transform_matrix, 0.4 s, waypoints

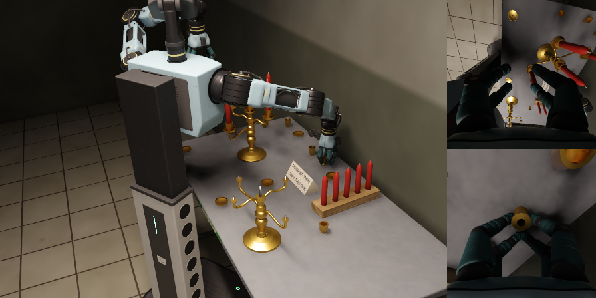R 542 -337 780, 1 0 -100, 100 6 0, 17, tips 19 -17 131, 19 16 131, -19 6 131, -19 -6 131. L 304 118 1210, 0 0 -100, 92 -40 0, 32, tips 18 24 131, 19 -24 131, -19 -24 131, -19 24 131. Base. Camera -1020 -1064 1828, 67 56 -50, 61 -79 -7
right matrix: -0.063 0.998 0.005 0.542 0.998 0.063 -0.001 -0.337 -0.002 0.005 -1.000 0.780; gripper: 0.017; thumb: 0.019 -0.017 0.131; index: 0.019 0.016 0.131; middle: -0.019 0.006 0.131; ring: -0.019 -0.006 0.131
left matrix: 0.396 0.918 0.003 0.304 0.918 -0.396 0.003 0.118 0.004 0.001 -1.000 1.210; gripper: 0.032; thumb: 0.018 0.024 0.131; index: 0.019 -0.024 0.131; middle: -0.019 -0.024 0.131; ring: -0.019 0.024 0.131
base: 0.000 0.000 0.000

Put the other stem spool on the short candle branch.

right matrix: -0.063 0.998 0.005 0.542 0.998 0.063 -0.001 -0.338 -0.001 0.005 -1.000 0.791; gripper: 0.000; thumb: 0.019 -0.004 0.126; index: 0.019 -0.002 0.123; middle: -0.019 -0.014 0.121; ring: -0.019 0.014 0.121
left matrix: 0.396 0.918 0.003 0.304 0.918 -0.396 0.003 0.118 0.004 0.002 -1.000 1.210; index: 0.019 -0.024 0.132; middle: -0.019 -0.025 0.131
